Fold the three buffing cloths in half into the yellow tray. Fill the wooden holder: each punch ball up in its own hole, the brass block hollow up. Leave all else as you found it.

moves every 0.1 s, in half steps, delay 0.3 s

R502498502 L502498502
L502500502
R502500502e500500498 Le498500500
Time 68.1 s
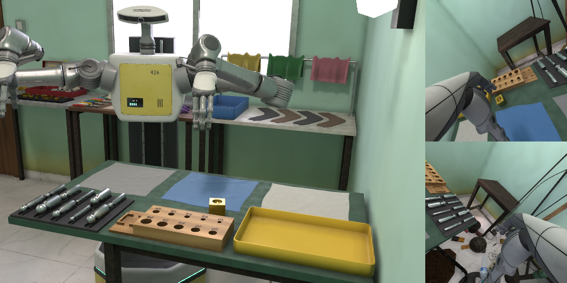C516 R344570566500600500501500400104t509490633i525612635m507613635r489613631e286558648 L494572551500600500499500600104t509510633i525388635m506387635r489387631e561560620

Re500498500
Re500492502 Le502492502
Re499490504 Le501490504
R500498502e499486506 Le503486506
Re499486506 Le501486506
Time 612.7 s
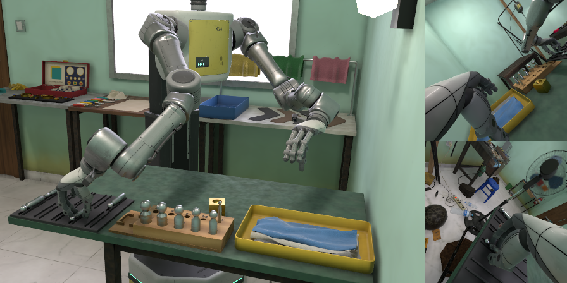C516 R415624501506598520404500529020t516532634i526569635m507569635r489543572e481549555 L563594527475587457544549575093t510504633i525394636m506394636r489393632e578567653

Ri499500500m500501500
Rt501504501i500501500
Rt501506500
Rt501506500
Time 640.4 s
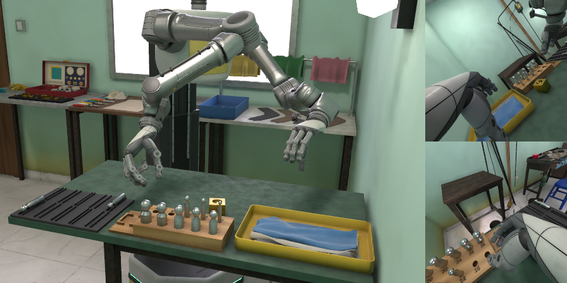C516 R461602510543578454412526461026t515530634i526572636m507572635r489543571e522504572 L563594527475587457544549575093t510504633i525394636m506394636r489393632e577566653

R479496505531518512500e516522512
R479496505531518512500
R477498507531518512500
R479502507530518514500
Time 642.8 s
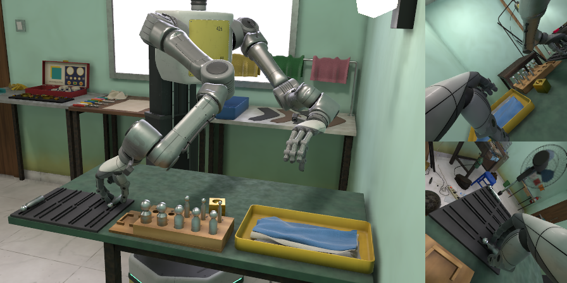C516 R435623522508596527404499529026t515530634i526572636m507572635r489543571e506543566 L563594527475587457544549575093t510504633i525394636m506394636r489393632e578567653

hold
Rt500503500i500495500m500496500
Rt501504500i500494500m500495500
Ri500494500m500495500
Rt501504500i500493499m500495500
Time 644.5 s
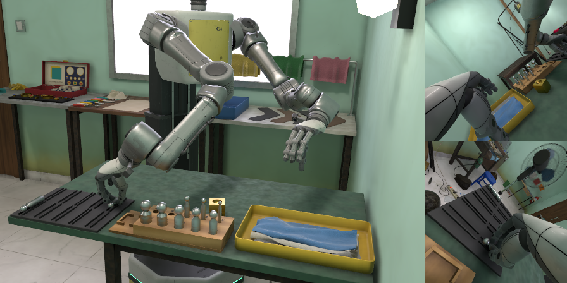C516 R434624522507596526404499529009t517538633i527563635m507564635r489543567e506544566 L563594527475587457544549575093t510504633i525394636m506394636r489393632e578566653

R504486501t503529487r500501497
R504472501t503529487r500501497
R504458503t503529487
R506448501498498498500t502523491i496486495m499488495r500501498e514468498
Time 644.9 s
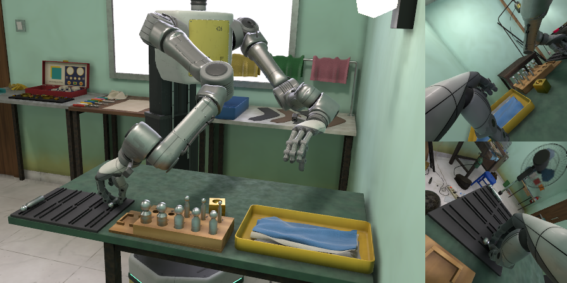C516 R435624522507596526404499529009t517538633i527563636m507564635r489544563e506544566 L563594527475587457544549575093t510504633i525394636m506394636r489393632e578566653

R508442499494496497500t502522491r500502499e520460501
R515442496488492496500t502525490i496485494m498487494e529456508
R519452497480488495500t503528488i497482493m498485493
R521460497477486493500t503530486i497482492m499485492
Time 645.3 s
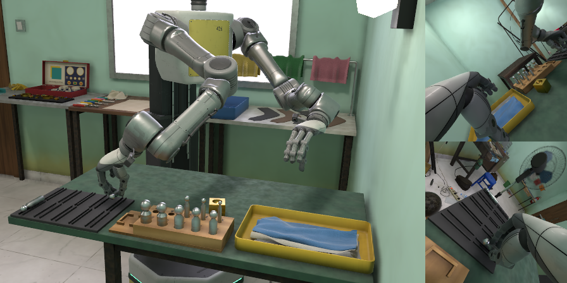C516 R436616521508596525404501528010t517538633i526563636m508564635r489545560e508539566 L563594527475587458544549575093t510504633i525394636m506394636r489393632e578567653

R523466495473484490500t503530486
R521472495471482490500t503530487
R521476495471482492500t503530486
R521478495471482492500t503531486i497483493m498486493e527462520
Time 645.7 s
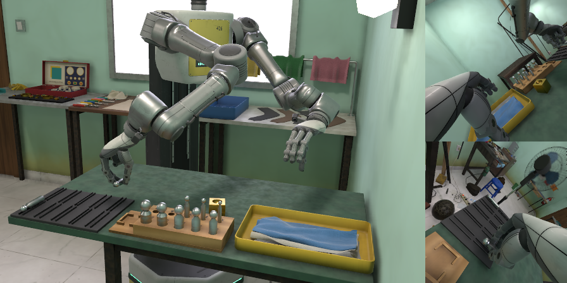C516 R440607519511599513402508519009t516537634i526563636m507563635r489547560e516530569 L563594527475587458544549575093t510504633i525394636m506394636r489393632e578566653

R521482493469482492500t503531486e522458515
R519486495469482490500t503531486
R519486495471482490500t503531486
R517488494471482490500t503531486
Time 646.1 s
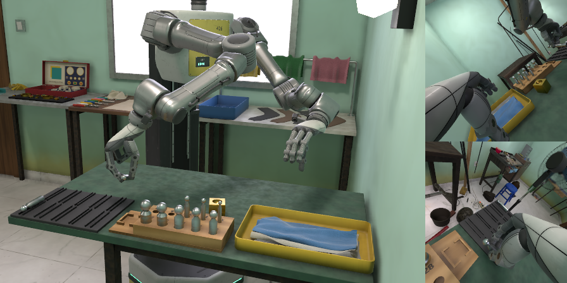C516 R444603517517598494402518503009t516537634i526562635m508563635r489547560e522522574 L563594527475587458544549575093t510504633i525394636m506394636r489393632e578566653

R519490495469482492500t503531486
R519494495469482492500t503531486
R519496497471482490500t503531486
R517498494471482490500t503531486
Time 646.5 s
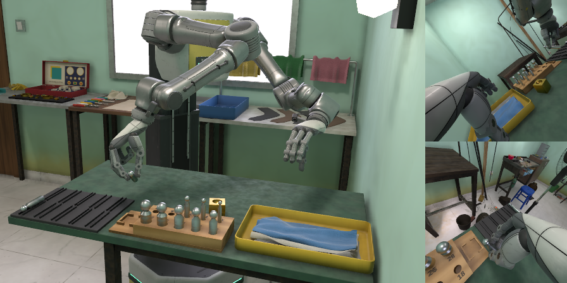C516 R449601514526594476404523486009t516537634i527562635m508563635r489547560e524513575 L563594527475587458544549575093t510504633i525394636m506394636r489393632e578566653

R515498492471480490500t504531486
R513500492469480490500t504531486
R511500493469480490500t504531486
R511502493469480490500t504531486
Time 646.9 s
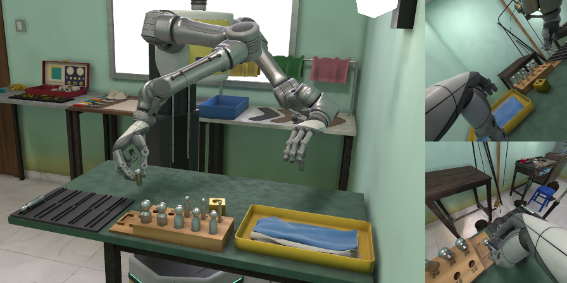C516 R453601512535585461408524469009t516537634i527562635m507563635r489547560e526514577 L563594527475587458544549575093t510504633i525394636m506394636r489393632e578566653

R513502494469480488500t504531486e492568513
R513502492469480488500t504531486e488564510
R513502492469480488500t504531486
R515504492469480488500t504531486e483558508
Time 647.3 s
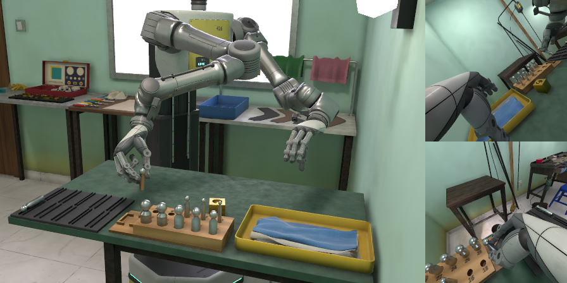C516 R456601509546573450415521452009t516537634i527562635m507563635r489547560e526527581 L563594527475587458544549575093t510504633i525394636m506394636r489393632e578566653

R517504492469482488500t504531486e480540497
R521502491469482488500t504531486e481532493
R524504489471482490500t504531486e482538499
R528504488473482490500t504531486e483544508
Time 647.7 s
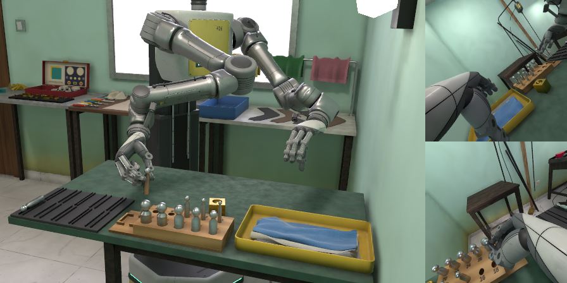C516 R459601506557560444423516439009t516537634i527562635m507563635r489547560e523540582 L563594527475587458544549575093t510504633i525394636m506394636r489393632e578566653

R532506490475484490500t504531486e486540512
R536506491479486491500t504531486e490532513
R544512488481488491500t504531486e495518507
R544516488485490494500t504531486e498508502
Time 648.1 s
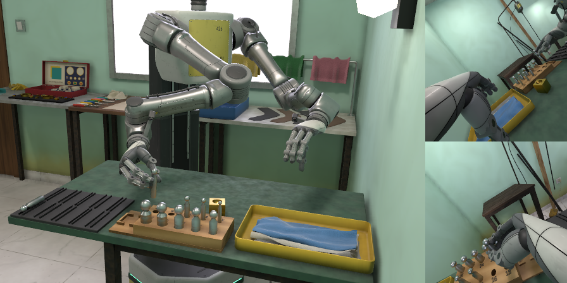C516 R465601502569543441433506426009t516537634i527562635m507563635r489547560e520547582 L563594527475587458544549575093t510504633i525394636m506394636r489393632e578567653

R540518489491494495500t504531486e497498495
R527518494494496497500t504531485e497496494
R514518498t504531485e495500495
R506516503t504531486
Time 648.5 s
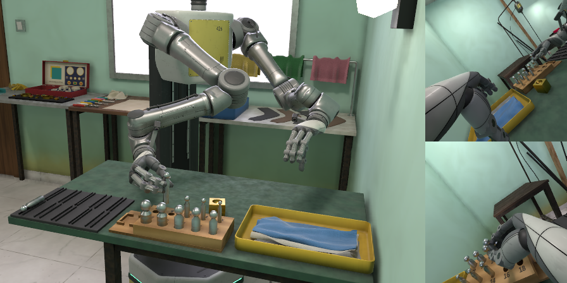C516 R473604499575532442439499421009t516537634i527562635m507563635r489547560e519551584 L563594527475587457544549575093t510504633i525394636m506394636r489393632e578566653

Rt504531486
Rt504531486
Rt505531486
Rt505531486
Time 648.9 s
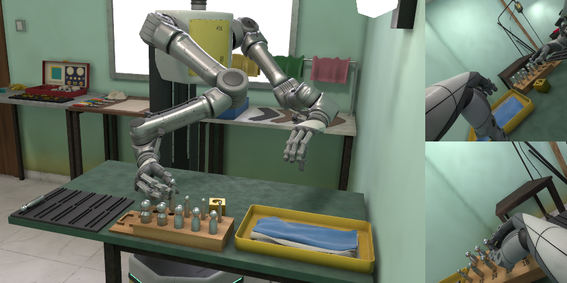C516 R476607498576531442440499420009t516537633i527562635m507563635r489547560e518551583 L563594527475587457544549575093t510504633i525394636m506394636r489393632e578566653

Rt505531486
Rt505531486
Rt505531486
Rt505531486
Rt505531486
Rt505531486
R498498502502500498500t505531486
R496500499506500497500t505532486
R496500499506500497500t505532486
R498500500504500499500t505532486
R500502502504500499500t505531486i495483493
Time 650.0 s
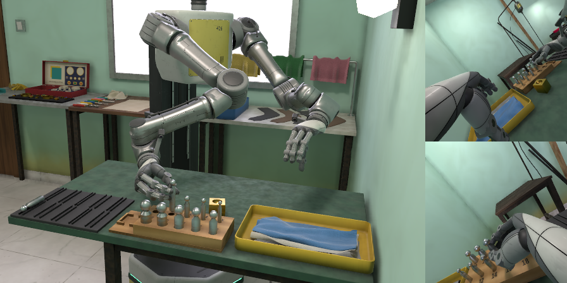C516 R476608498576531443440499420009t516537633i527562635m507563635r489547560e518551583 L563594527475587457544549575093t510504633i525394636m506394636r489393632e577566653

R500502502t505532486
R500502502t505532486
R499504504t505531486
R499506504t505531486
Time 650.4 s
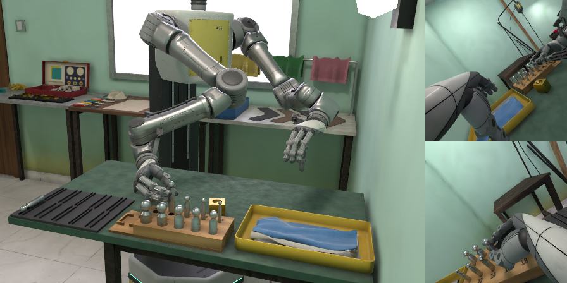C516 R476609498576532444440504420009t516537633i527562635m507563635r489547560e517551582 L563594527475587458544549575093t510504633i525394636m506394636r489393632e577566653

R499506504t505531486
R500506502t505531486
R500506502t505531486
R499508504t505531486
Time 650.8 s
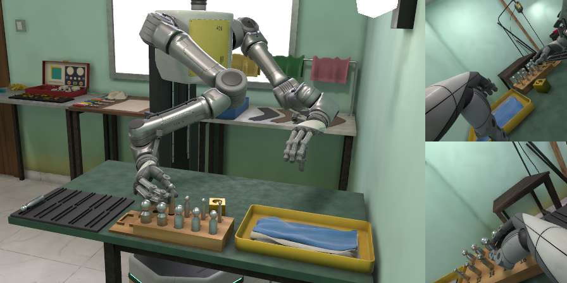C516 R476610498576532444440504420009t516537633i525563636m507563635r489547560e517551582 L563594527475587458544549575093t510504633i525394636m506394636r489393632e577566653

R499506504t505531486
R499506504t505531486
R501504504t505531486
Rt505531486
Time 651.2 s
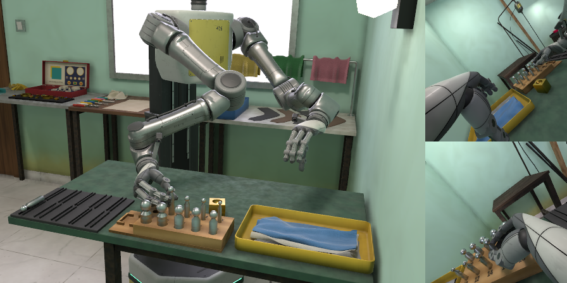C516 R476612498576532444440504420009t516537633i525563636m507563635r489547560e516553582 L563594527475587458544549575093t510504633i525394636m506394636r489393632e578566653

R500498502t505531486
Rt504531486
Rt504531486
Rt502518494i499490497m499492497
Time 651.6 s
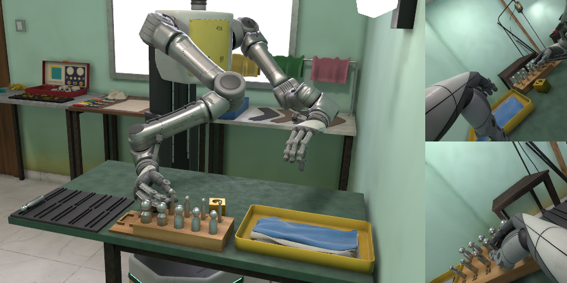C516 R476613498576532444440504420009t516537633i525563636m507563635r489547560e516554583 L563594527475587458544549575093t510504633i525394636m506394636r489393632e578566653

Rt500502500i500499500m500499500
Rt500499500i500501500m500501500
hold
Rt500500499i499501499m500501499
